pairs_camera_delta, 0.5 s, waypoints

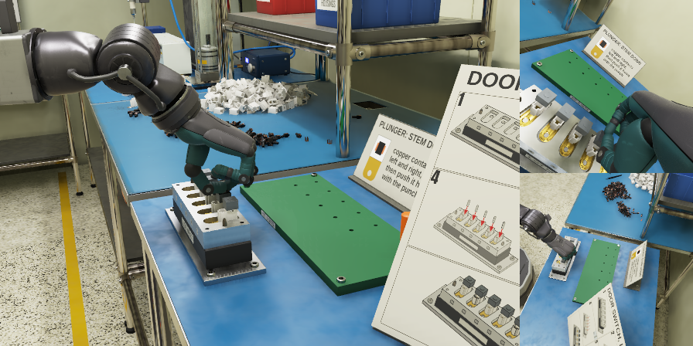R -45 34 776, 4 94 34, 94 -15 31, 0, tips 17 41 101, 20 52 101, 7 33 76, -8 29 69, -18 31 62. Base. Camera 368, -4 -94 -34

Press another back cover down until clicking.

position x=+0 y=+4 z=+2 rotation rx=-0.2 ry=-0.1 rz=+0.1 thumb thumb_x=+0 thumb_y=+2 thumb_z=+1 index index_x=+0 index_y=-1 index_z=+0 middle middle_x=+0 middle_y=+0 middle_z=-1 ring ring_x=+0 ring_y=+0 ring_z=-2 little little_x=+1 little_y=+0 little_z=+0 | base forward=+0 left=+0 turn_left=+0.0
